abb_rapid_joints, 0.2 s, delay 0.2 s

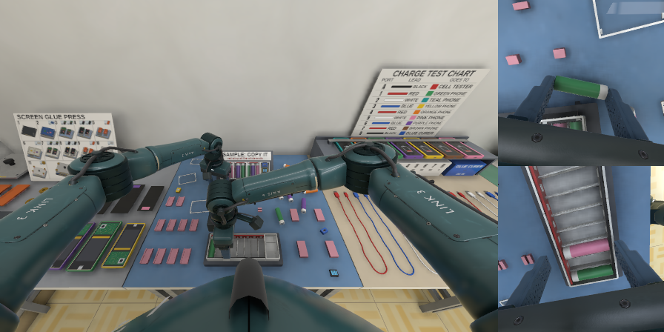R joints 80 4 -105 97 -102 75 6, 345 64 63, 0 1 -100, -100 0 0, 80. L joints 77 14 -96 50 -94 74 16, 591 128 41, 1 0 -100, 36 93 0, 65. Torso joints 429. Base. Head 0 41. Camera 113 0 565, 75 0 -66, 0 -100 0
T_ROB_R: MoveAbsJ [80.5,3.6,-104.9,97.0,-102.0,75.5,6.3], vmax, fine, tool0;
T_ROB_R: g_MoveTo 79.6;
T_ROB_L: MoveAbsJ [76.7,14.3,-96.4,50.2,-94.3,73.9,16.2], vmax, fine, tool0;
T_ROB_L: g_MoveTo 64.5;
Set_torso [428.9];
Set_base [0.0,0.0,0.0];
Set_head [0.0,41.3];

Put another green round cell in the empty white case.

T_ROB_R: MoveAbsJ [84.5,17.0,-103.5,98.1,-97.9,75.5,-10.1], vmax, fine, tool0;
T_ROB_R: g_MoveTo 79.5;
T_ROB_L: MoveAbsJ [82.0,18.4,-95.1,58.9,-93.1,78.9,18.7], vmax, fine, tool0;
T_ROB_L: g_MoveTo 62.4;
Set_base [-0.2,-0.1,0.0];
Set_head [-0.1,41.2];
